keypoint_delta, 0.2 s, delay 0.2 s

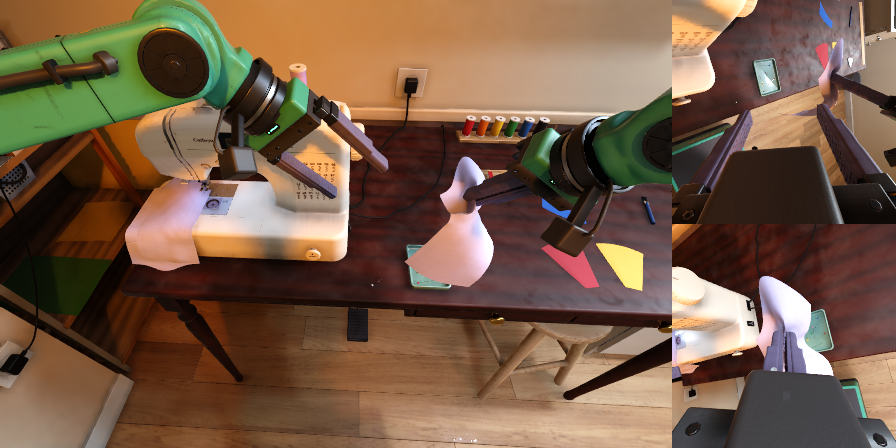R 196 294 316, -25 80 55, 82 47 -32, 2. L 21 258 315, 67 73 11, 74 -66 -14, 74. Camera 517, 0 74 67, 100 0 0

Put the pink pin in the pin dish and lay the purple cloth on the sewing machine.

R448494452485486507473487508 L536514498517456501542478509
